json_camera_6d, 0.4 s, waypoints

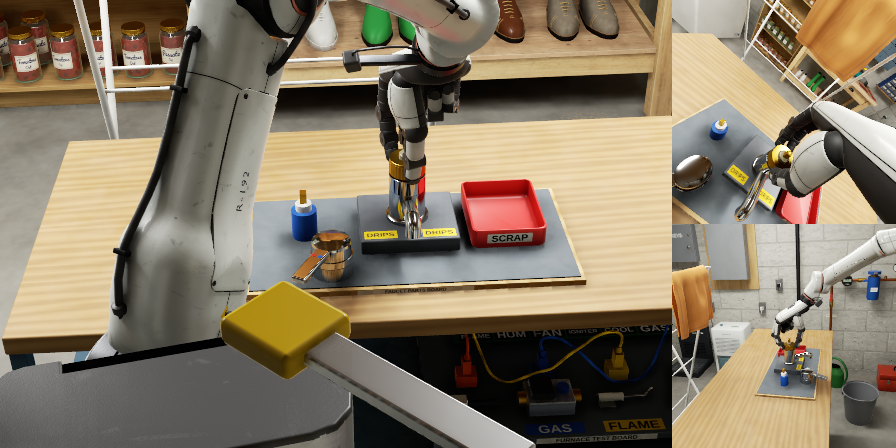R 94 -88 1480, 4 84 54, -18 -53 83, 38, tips 21 36 176, 35 95 178, 8 95 177, -14 61 79, -31 60 72. Camera 858, -3 -84 -54
{"arm": {"position": [0.094, -0.088, 1.480], "rotation": [-0.983, 0.129, -0.128, -0.177, -0.528, 0.830], "gripper": 0.038, "thumb": [0.021, 0.036, 0.176], "index": [0.035, 0.095, 0.178], "middle": [0.008, 0.095, 0.177], "ring": [-0.014, 0.061, 0.079], "little": [-0.031, 0.060, 0.072]}}

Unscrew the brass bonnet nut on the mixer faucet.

{"arm": {"position": [0.093, -0.088, 1.480], "rotation": [-0.714, 0.395, -0.578, -0.699, -0.368, 0.612], "gripper": 0.023, "thumb": [0.026, 0.079, 0.161], "index": [0.031, 0.071, 0.170], "middle": [0.008, 0.075, 0.170], "ring": [-0.014, 0.061, 0.079], "little": [-0.030, 0.059, 0.072]}}
